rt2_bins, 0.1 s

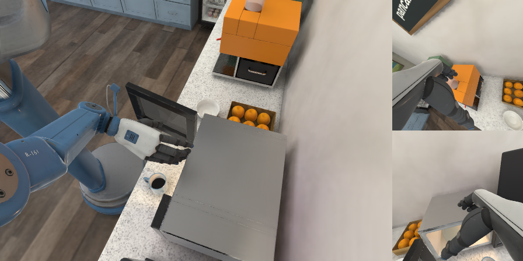R 400 -504 362, 72 11 -68, 29 -94 15, 136, tips 21 -16 175, 30 149 177, 6 149 178, -18 150 173, -40 147 146. L 821 -150 766, 0 0 -100, -100 0 0, 136, tips 22 16 175, 30 -149 177, 6 -149 178, -18 -150 173, -40 -147 146. Camera 280 -897 1017, 26 48 -84, 89 -45 2

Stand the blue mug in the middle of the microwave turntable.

0 123 130 122 127 123 121 0 128 128 128 128 128 128 128 128 128 128 128 128 128 128 128 128 128 128 128 128 128 0 128 128 128 128 128 128 128 128 128 128 128 128 128 128 128
